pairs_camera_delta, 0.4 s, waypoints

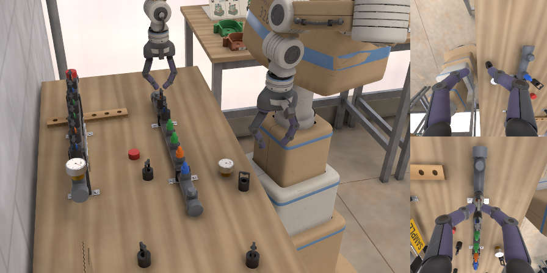R -135 -158 1510, -1 83 56, 97 -13 20, 10, tips 0 -14 146, 0 13 147. L 159 13 1162, -1 83 55, -97 13 -22, 35, tips 0 26 146, 0 -26 147. Base. Camera 840, 1 -83 -56

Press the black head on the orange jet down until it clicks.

R: grip=-10 thumb thumb_x=+0 thumb_y=+6 thumb_z=+0 index index_x=+0 index_y=-8 index_z=+0 | L: rotation rx=+0.1 ry=+0.0 rz=+0.0 grip=+1 thumb thumb_x=+0 thumb_y=+1 thumb_z=+0 index index_x=+0 index_y=-1 index_z=+0 | base forward=+0 left=+0 turn_left=+0.0
